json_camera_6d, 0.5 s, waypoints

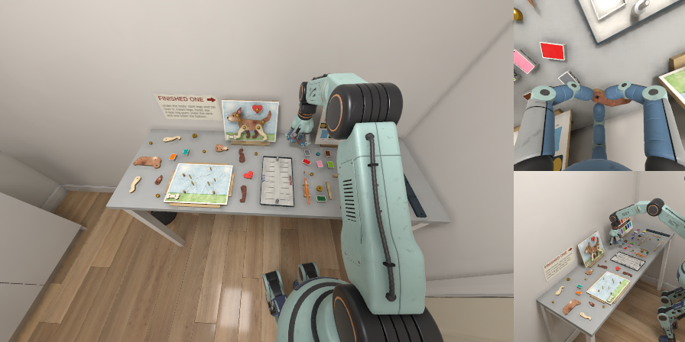R 197 -140 845, 0 58 81, -51 -70 50, 20, tips 0 -18 132, 16 8 133, -16 9 133. Base. Camera 665, 0 -58 -81
{"arm": {"position": [0.197, -0.140, 0.845], "rotation": [-0.863, 0.412, -0.293, -0.505, -0.702, 0.502], "gripper": 0.020, "thumb": [0.000, -0.018, 0.132], "index": [0.016, 0.008, 0.133], "middle": [-0.016, 0.009, 0.133]}, "base": [0.000, 0.000, 0.000]}

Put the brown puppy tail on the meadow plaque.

{"arm": {"position": [0.070, -0.096, 0.796], "rotation": [-0.997, -0.057, 0.042, 0.071, -0.814, 0.577], "gripper": 0.005, "thumb": [0.000, -0.017, 0.131], "index": [0.013, 0.007, 0.131], "middle": [-0.013, 0.007, 0.131]}, "base": [0.000, 0.000, 0.000]}
